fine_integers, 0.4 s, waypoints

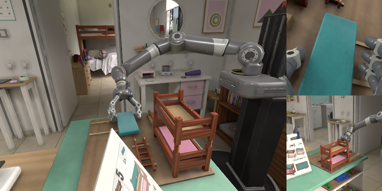R 720 130 53, -16 75 -64, 92 36 19, 111, tips 0 -69 176, 30 65 178, 0 65 178, -30 65 178. Base. Camera 639 842 438, -1 -93 -36, -100 2 -2
71952,13037,5279,-12782,-20498,-8094,11091,0,-6902,17610,3034,6530,17794,0,6518,17816,-3034,6525,17806,0,0,0

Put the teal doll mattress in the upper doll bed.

71891,13073,5051,-12788,-20507,-8096,10989,0,-6802,17610,3034,6524,17819,0,6518,17838,-3034,6539,17830,0,-1,0
